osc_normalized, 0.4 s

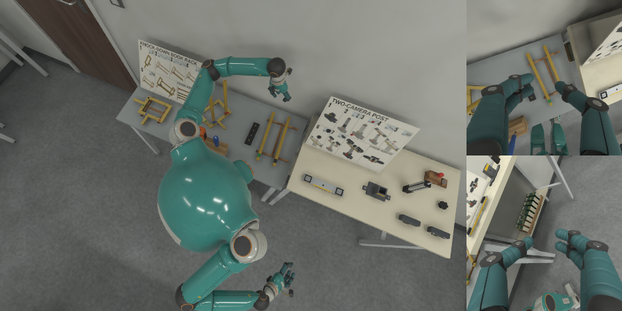R 120 -468 74, 81 -7 -58, -46 -69 -56, 34, tips 0 -26 145, 12 25 146, -12 25 146. L 531 197 341, 27 -8 -96, 14 -98 12, 33, tips 0 26 145, 12 -24 147, -12 -24 147. Base. Camera -28 -186 1295, 20 27 -94, 82 -58 1

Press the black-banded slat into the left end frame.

[0.000, 0.000, 0.000, 0.000, 0.000, 0.000, 0.46, 0.000, 0.000, 0.000, 0.000, 0.000, 0.000, 0.000, 0.000, 0.000, 0.121, -0.402, -0.403, 0.155, 0.269, 0.188, 0.47, 0.000, 0.000, 0.000, 0.000, 0.000, 0.000, 0.000, 0.000, 0.000, 0.000, 0.000, 0.000]
